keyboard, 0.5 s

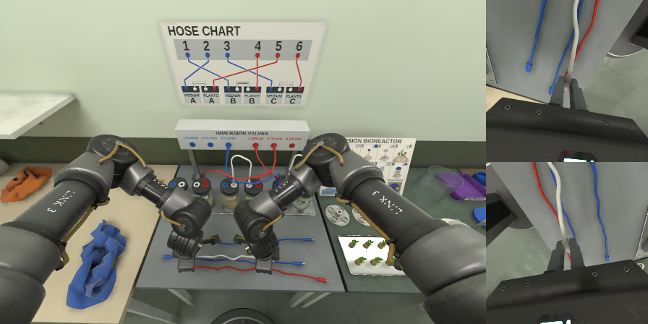R 85 690 207, 18 98 6, 14 -8 99, 12. L -189 691 212, -17 98 7, 8 9 -99, 12. Base. Head 0 45. Camera 783, 0 70 71, 100 0 0

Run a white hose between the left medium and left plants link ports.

R> a72 r50 w59 i9 e8 j15 x12 L> a19 r50 w56 i8 q9 l16 x12
